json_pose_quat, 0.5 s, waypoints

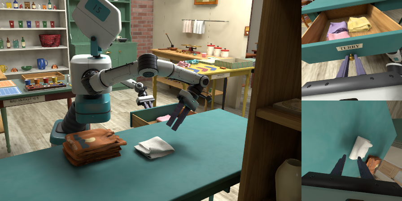R 406 -393 861, -59 -25 -77, -60 -50 62, 46. L 447 242 675, 29 -71 -64, -92 -39 1, 21. Base. Camera 73 -1564 1350, 18 94 -29, 98 -19 2
{"right": {"position": [0.406, -0.393, 0.861], "rotation": [0.261, 0.837, -0.428, -0.218], "gripper": 0.046}, "left": {"position": [0.447, 0.242, 0.675], "rotation": [0.236, 0.756, -0.500, 0.351], "gripper": 0.021}, "base": [0.000, 0.000, 0.000]}

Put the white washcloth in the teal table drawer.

{"right": {"position": [0.379, -0.439, 0.819], "rotation": [0.355, 0.746, -0.509, -0.243]}, "left": {"position": [0.448, 0.242, 0.675], "rotation": [0.235, 0.757, -0.498, 0.353], "gripper": 0.000}}
